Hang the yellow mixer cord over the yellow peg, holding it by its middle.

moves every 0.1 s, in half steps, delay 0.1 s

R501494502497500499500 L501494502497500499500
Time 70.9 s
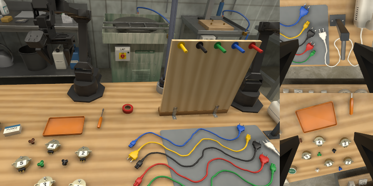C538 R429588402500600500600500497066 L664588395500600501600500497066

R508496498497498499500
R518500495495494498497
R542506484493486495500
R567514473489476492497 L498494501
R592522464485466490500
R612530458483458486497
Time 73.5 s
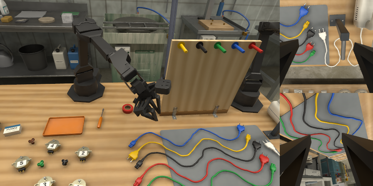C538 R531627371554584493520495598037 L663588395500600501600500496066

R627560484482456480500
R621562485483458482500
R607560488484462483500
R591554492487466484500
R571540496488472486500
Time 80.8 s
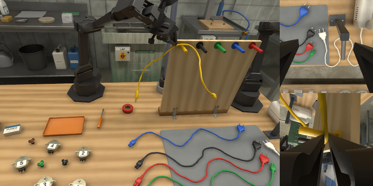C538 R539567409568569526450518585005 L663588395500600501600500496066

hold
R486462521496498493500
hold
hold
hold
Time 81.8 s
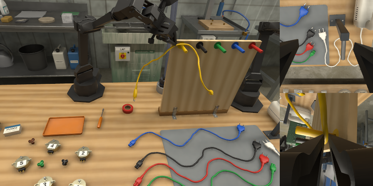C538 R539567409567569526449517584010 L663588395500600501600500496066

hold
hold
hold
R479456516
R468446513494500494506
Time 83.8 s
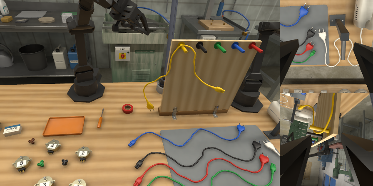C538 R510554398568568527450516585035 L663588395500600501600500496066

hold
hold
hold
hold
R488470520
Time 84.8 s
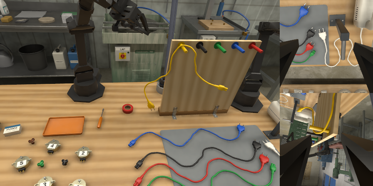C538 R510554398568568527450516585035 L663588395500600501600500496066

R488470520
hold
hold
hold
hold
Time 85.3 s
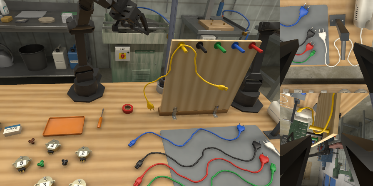C538 R510554398568568527450516585035 L663588395500600501600500496066

hold
hold
hold
hold
hold
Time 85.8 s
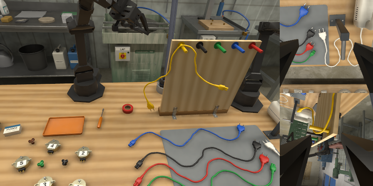C538 R510554398568568527450517585035 L663588395500600501600500496066

done
